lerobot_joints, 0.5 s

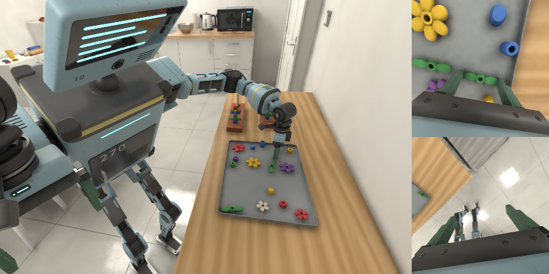R joints 11 139 39 108 137 -86 41, 420 -269 1145, 0 0 -100, 0 -100 0, 110. L joints 88 75 -69 92 -98 80 32, 469 515 799, 0 0 -100, -29 96 0, 75. Torso joints 379. Base. Camera 712 -247 1429, -54 61 -58, 77 64 -5
{"right_j1.pos": 10.7, "right_j2.pos": 139.0, "right_j3.pos": 39.4, "right_j4.pos": 107.6, "right_j5.pos": 137.0, "right_j6.pos": -85.9, "right_j7.pos": 41.0, "right_grip.pos": 100, "left_j1.pos": 87.7, "left_j2.pos": 75.5, "left_j3.pos": -69.2, "left_j4.pos": 91.6, "left_j5.pos": -97.7, "left_j6.pos": 80.3, "left_j7.pos": 32.1, "left_grip.pos": 68, "t1.pos": 379.3, "forward.pos": 0.0, "left.pos": 0.0, "turn_left.pos": 0.0}

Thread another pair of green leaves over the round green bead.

{"right_j1.pos": 10.8, "right_j2.pos": 139.0, "right_j3.pos": 39.4, "right_j4.pos": 107.6, "right_j5.pos": 137.0, "right_j6.pos": -85.9, "right_j7.pos": 41.1, "right_grip.pos": 100, "left_j1.pos": 91.8, "left_j2.pos": 80.1, "left_j3.pos": -65.0, "left_j4.pos": 96.1, "left_j5.pos": -94.6, "left_j6.pos": 88.3, "left_j7.pos": 33.4, "left_grip.pos": 66, "t1.pos": 379.4, "forward.pos": -0.1, "left.pos": 0.0, "turn_left.pos": 0.0}
